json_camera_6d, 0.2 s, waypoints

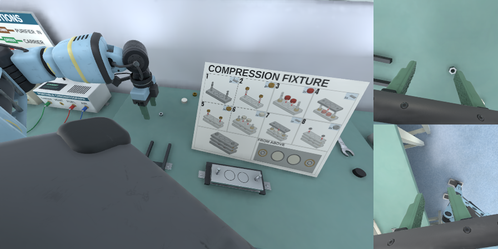R 427 297 139, 2 64 77, -17 76 -63, 41. L -146 -59 566, 0 65 76, 17 -75 64, 68. Base. Head 39 50. Camera 470, 0 -65 -76
{"right": {"position": [0.427, 0.297, 0.139], "rotation": [0.986, 0.117, -0.118, -0.165, 0.758, -0.631], "gripper": 0.041}, "left": {"position": [-0.146, -0.059, 0.566], "rotation": [-0.986, -0.126, 0.109, 0.167, -0.749, 0.641], "gripper": 0.068}, "base": [0.000, 0.000, 0.000], "head": [0.674, 0.869]}

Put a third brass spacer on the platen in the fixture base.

{"right": {"position": [0.427, 0.298, 0.139], "rotation": [0.986, 0.117, -0.117, -0.165, 0.758, -0.631], "gripper": 0.041}, "left": {"position": [-0.105, -0.088, 0.593], "rotation": [-0.986, -0.125, 0.110, 0.166, -0.755, 0.635], "gripper": 0.068}, "base": [0.000, 0.000, 0.000], "head": [0.673, 0.869]}
